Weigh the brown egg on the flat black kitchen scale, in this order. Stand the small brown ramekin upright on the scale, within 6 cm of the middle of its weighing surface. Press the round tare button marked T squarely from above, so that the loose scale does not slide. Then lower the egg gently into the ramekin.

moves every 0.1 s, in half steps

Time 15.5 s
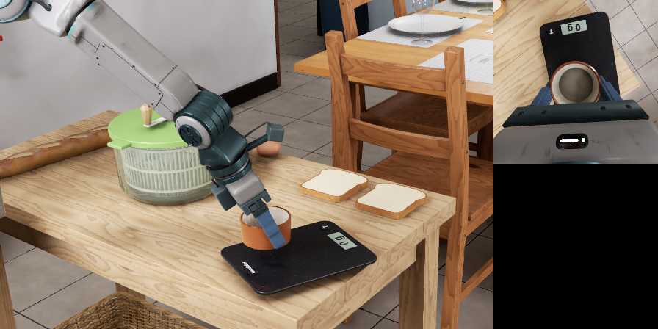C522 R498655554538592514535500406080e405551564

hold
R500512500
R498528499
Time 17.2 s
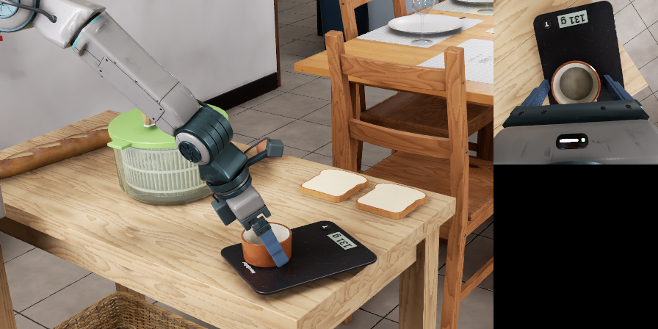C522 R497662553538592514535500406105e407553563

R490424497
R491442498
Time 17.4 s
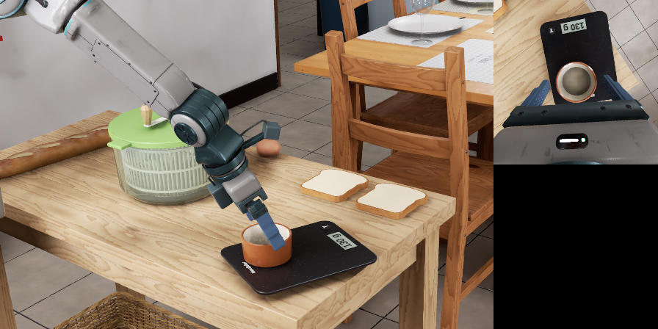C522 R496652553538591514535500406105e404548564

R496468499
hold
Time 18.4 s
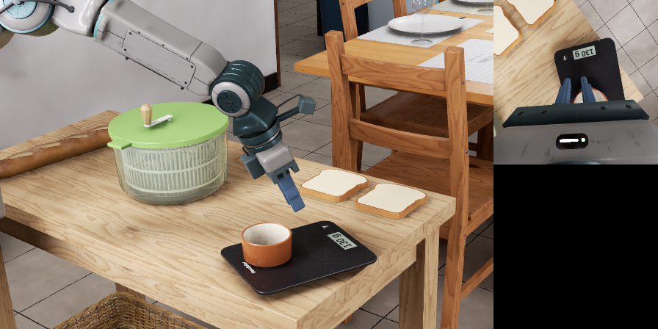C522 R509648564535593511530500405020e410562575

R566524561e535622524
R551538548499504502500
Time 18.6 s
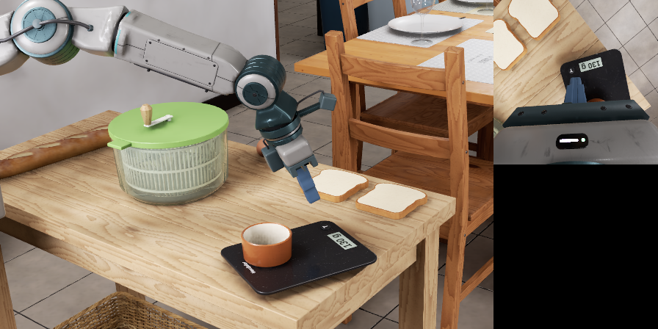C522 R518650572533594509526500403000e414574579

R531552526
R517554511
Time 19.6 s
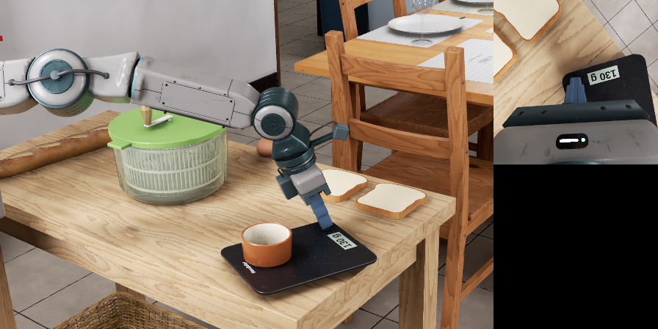C522 R523665576533594508525500403000e417593576

R501490498
R501470498
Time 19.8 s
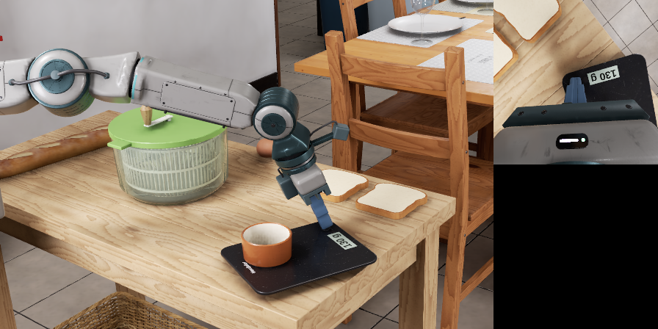C522 R523664576533594508525500403000e417592576

R501448498
R498442499
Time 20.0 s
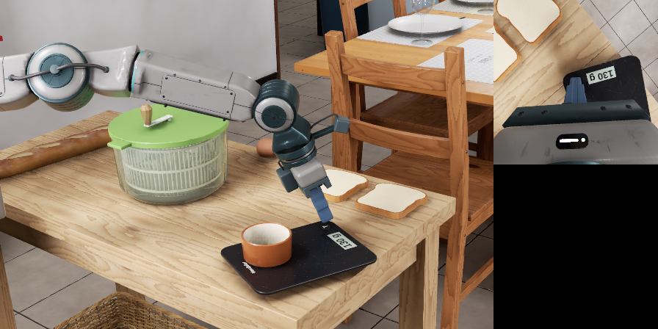C522 R523660576533594508525500403000e417589577

R500460500
R499484502
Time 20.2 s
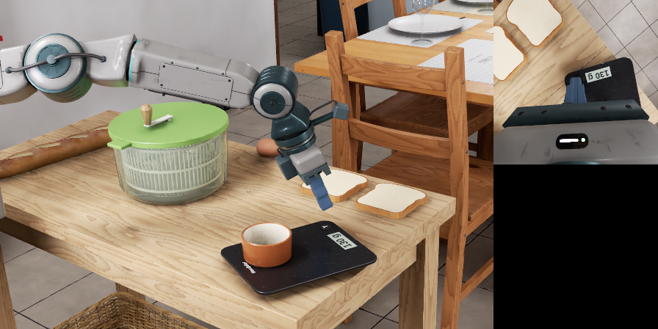C522 R523655576533594508525500403000e416586577

hold
hold
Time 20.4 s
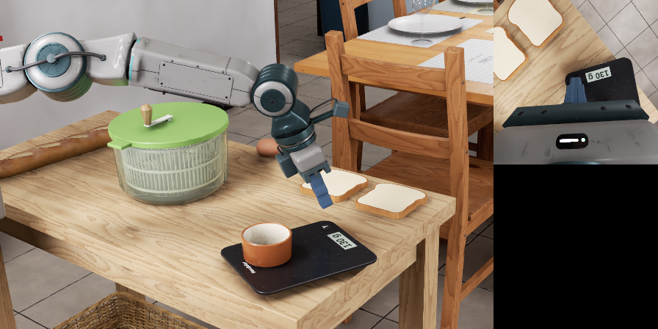C522 R523655576533594508525500403000e416586577

R494478519500494500540
R488458542500488497540
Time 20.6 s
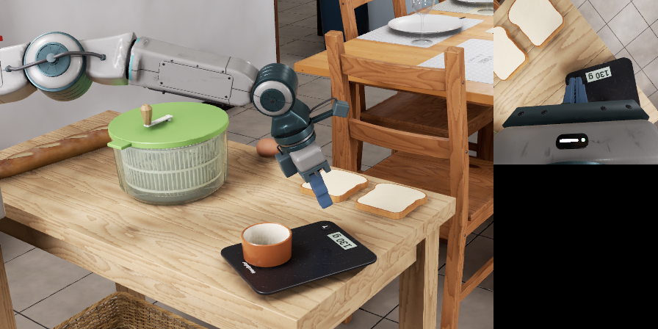C522 R523654576533594508525500403000e416585578

R479452577500482497540
R471468596500482497535
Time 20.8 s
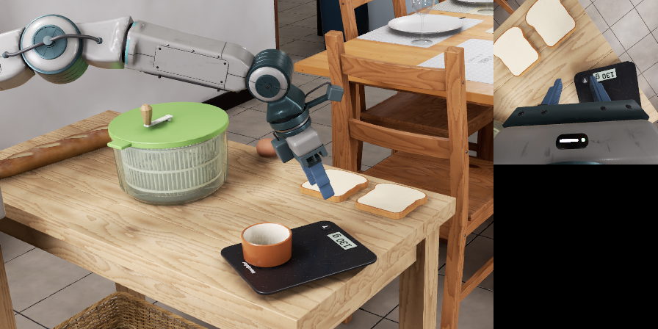C522 R521649581534594510530499405054e414578583

R471482609500480497500
R469486610500480497500
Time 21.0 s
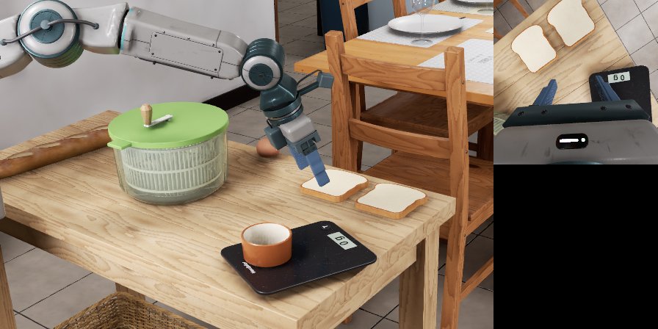C522 R518647594534593513538499407075e412573589

R469490610500480497500e477472552
R469492610498482496500e479474550
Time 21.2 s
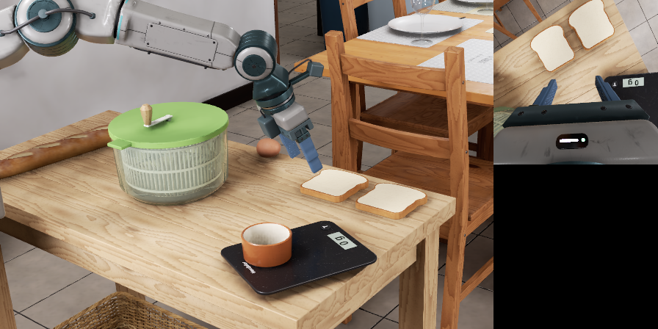C522 R515645606534593515544498410075e409571595

R469494610497482497500
R468492612500480497500
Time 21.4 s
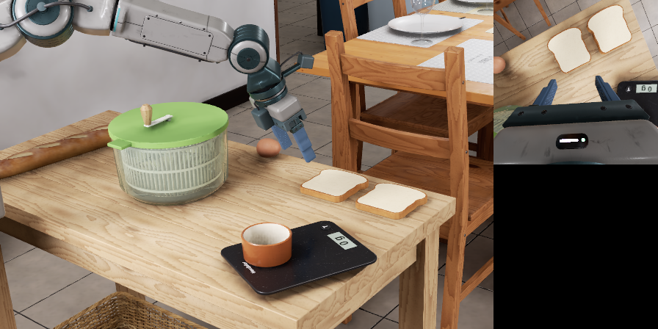C522 R512645617534593516550497413075e407568600

R468494609500480497500
R468494609500480497500e478506554
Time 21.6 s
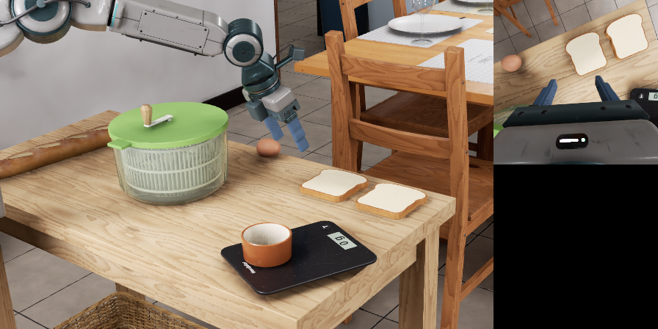C522 R509644628534592519556496417075e405568604

R469494610500480497500
R469494610500480497500
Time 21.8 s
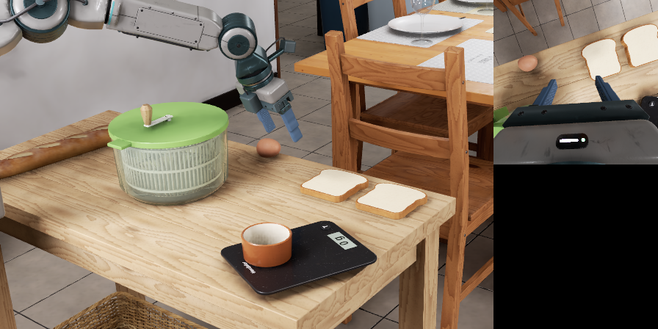C522 R506644639533592521561496421075e403569610

R469494608500482497500
R469494608500482497500
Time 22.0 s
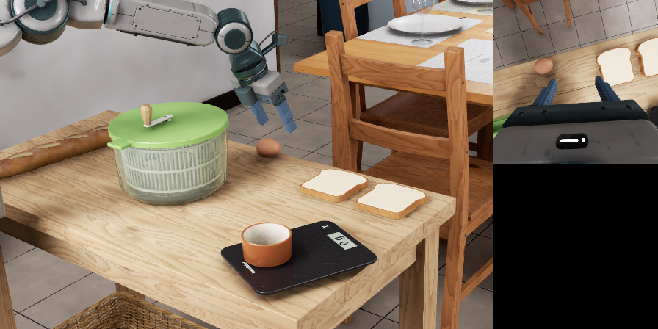C522 R504643647533592522565495424075e401571614

R470500603500482497500
R472506595500482497500
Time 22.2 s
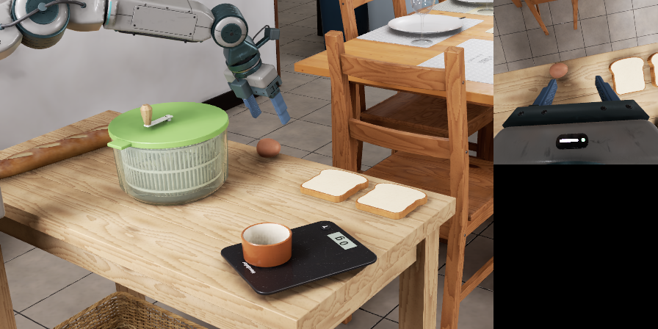C522 R501643660532592524571494430075e400574617

R478516576500484497500
R483524557501488498500
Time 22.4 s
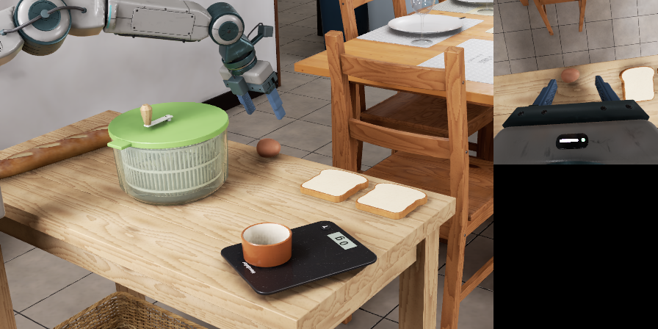C522 R498644669531591526575493434075e399578620

R491520529500494500500
hold
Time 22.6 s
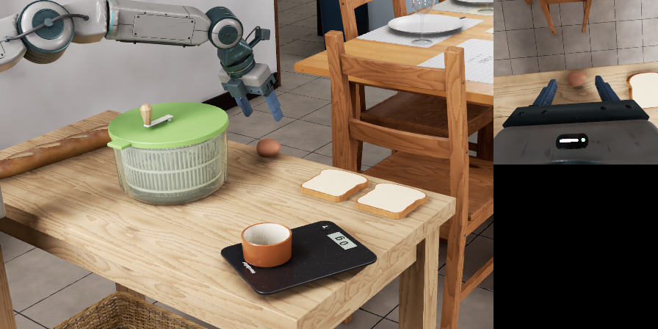C522 R497647672531591527576493436075e400582620

R499498502
hold
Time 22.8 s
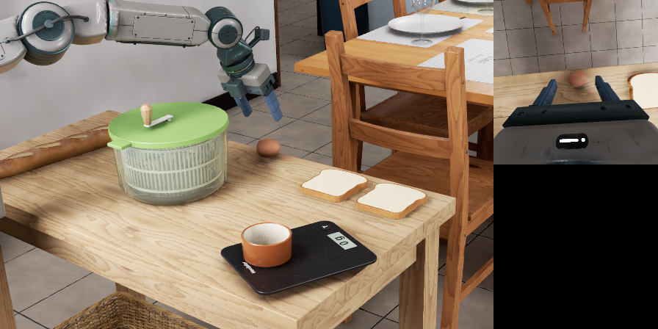C522 R497647673531591526576493436075e400582620

hold
R506522500504502498500
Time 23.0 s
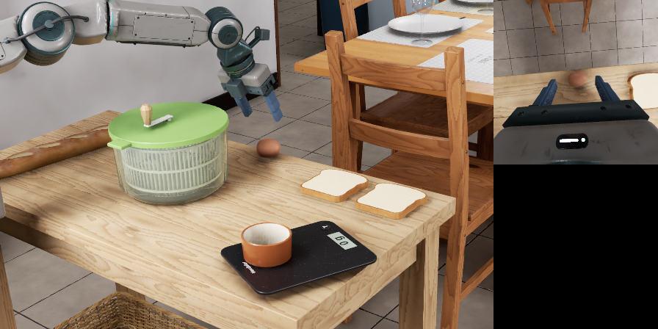C522 R497647673531591527576493436075e400582620

R511546499507506498500
R514566499508508499500
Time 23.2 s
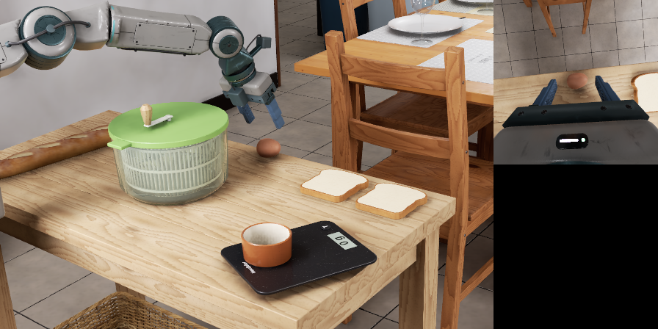C522 R498653673532590528575494434075e400584620

R513566498506508500500
R507558498
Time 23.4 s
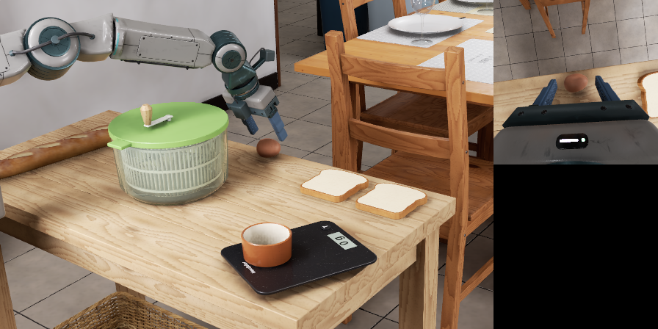C522 R500659672533590529573495432075e401589620

R503550500
R502540501
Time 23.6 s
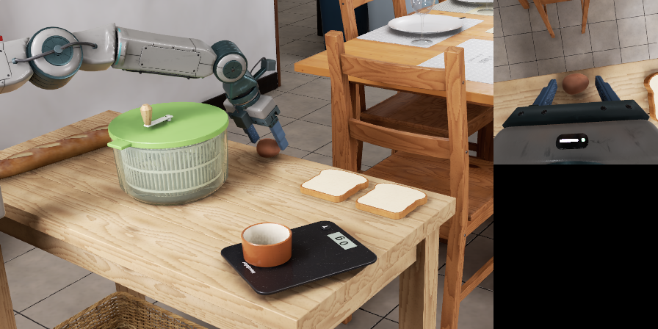C522 R500664673533590529573495432075e402593619

R500530500
R500516500
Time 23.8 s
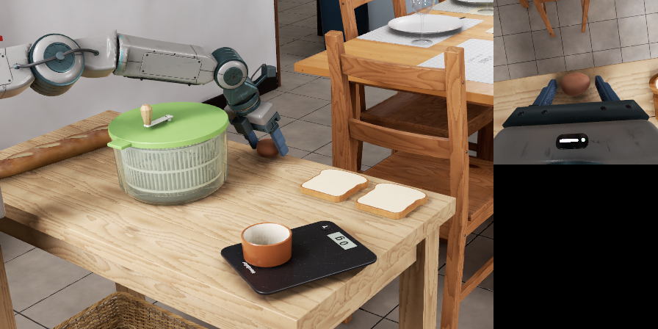C522 R500667673533590529573495432075e402596619

hold
hold
hold
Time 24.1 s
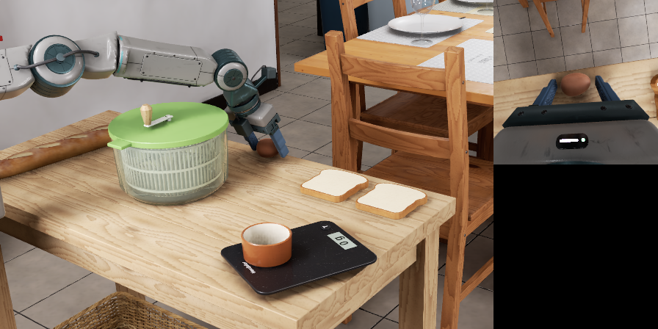C522 R500667673533590529573495432075e402597618

R498498499500500500497
hold
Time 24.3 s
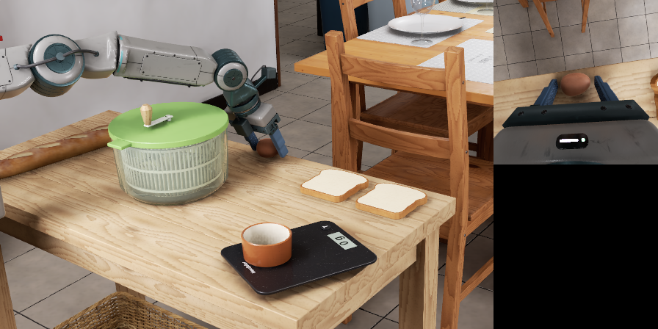C522 R500667672533590529573495432072e402597619

R500498500500500500497
R500500500
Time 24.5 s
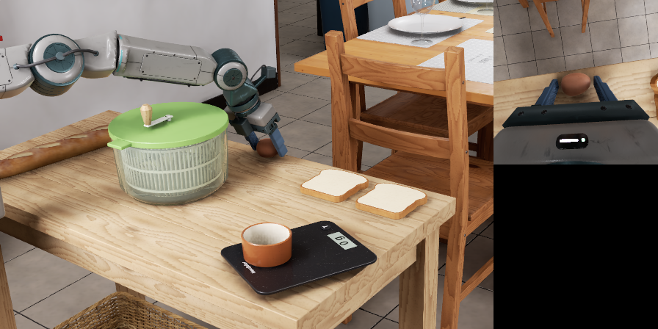C522 R500667673533590529573495432069e402596619

R500500500500500500497
hold
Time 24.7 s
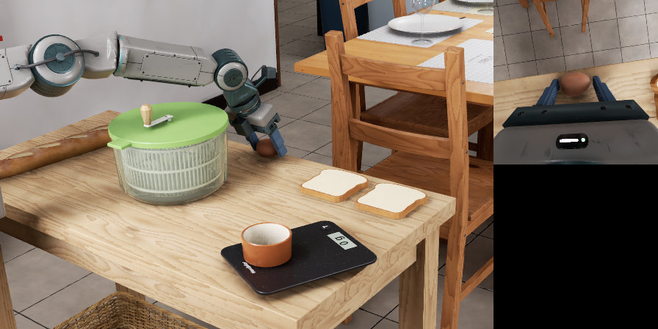C522 R500667673533590529573495432066e402597619

R500500500500500500497
hold
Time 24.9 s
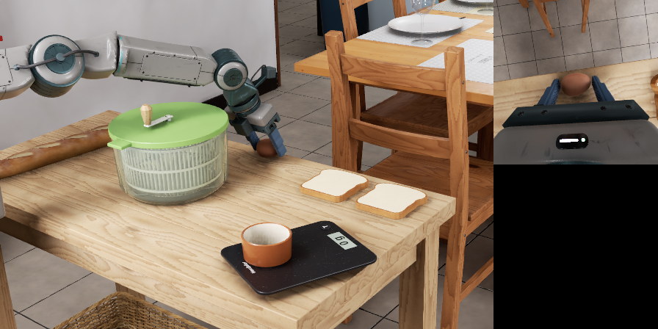C522 R500667673533590529573495432063e402597619

R500500497500500500497
hold
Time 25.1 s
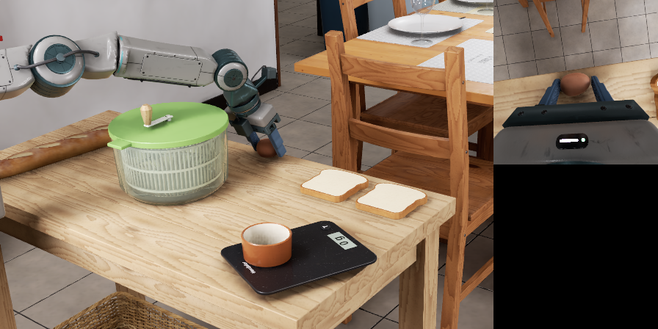C522 R500667672533590529573495432060e402597618

R499498502500500500497
hold
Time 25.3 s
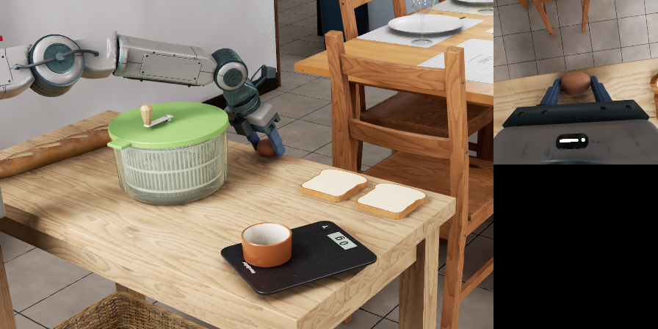C522 R500667673533590529573495432057e402597619

R500500500500500500497
hold
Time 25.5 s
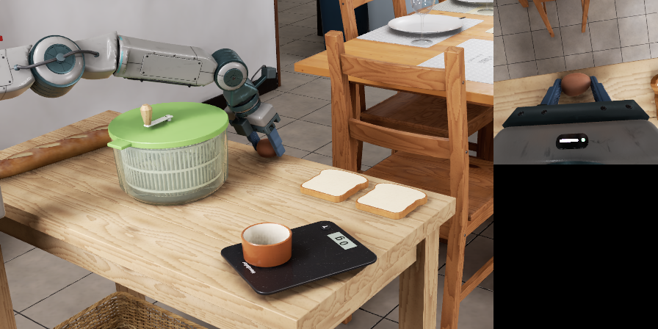C522 R500667673533590529573495432055e402597618

R498498499500500500497
hold
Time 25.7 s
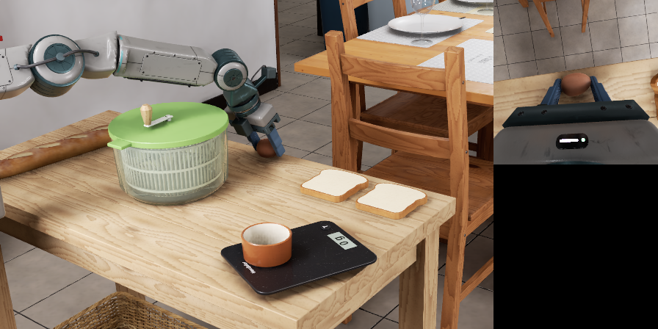C522 R500667673533590529573495432055e402597619

R500482500500500500497
R501454498
